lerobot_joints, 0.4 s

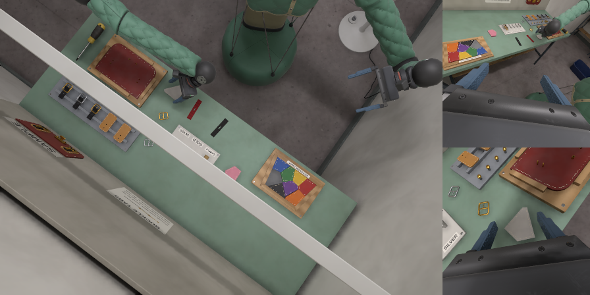R joints 106 64 -119 134 -124 109 139, 594 -416 40, 23 -66 -71, -94 -33 0, 84. L joints 38 45 2 130 -78 91 -5, 589 262 295, 26 -80 -54, -93 -35 7, 110. Torso joints 541. Base. Camera 908 -179 1259, -8 0 -100, -12 99 1
{"right_j1.pos": 105.8, "right_j2.pos": 63.9, "right_j3.pos": -118.7, "right_j4.pos": 134.1, "right_j5.pos": -124.4, "right_j6.pos": 109.3, "right_j7.pos": 139.0, "right_grip.pos": 76, "left_j1.pos": 37.9, "left_j2.pos": 44.8, "left_j3.pos": 1.8, "left_j4.pos": 129.6, "left_j5.pos": -77.9, "left_j6.pos": 91.2, "left_j7.pos": -5.1, "left_grip.pos": 100, "t1.pos": 541.3, "forward.pos": 0.0, "left.pos": 0.0, "turn_left.pos": 0.0}

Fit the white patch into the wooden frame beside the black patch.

{"right_j1.pos": 105.3, "right_j2.pos": 63.8, "right_j3.pos": -118.8, "right_j4.pos": 133.9, "right_j5.pos": -124.8, "right_j6.pos": 109.1, "right_j7.pos": 139.1, "right_grip.pos": 76, "left_j1.pos": 37.8, "left_j2.pos": 44.8, "left_j3.pos": 1.8, "left_j4.pos": 129.6, "left_j5.pos": -77.9, "left_j6.pos": 91.2, "left_j7.pos": -5.1, "left_grip.pos": 100, "t1.pos": 541.4, "forward.pos": 0.0, "left.pos": 0.0, "turn_left.pos": 0.0}
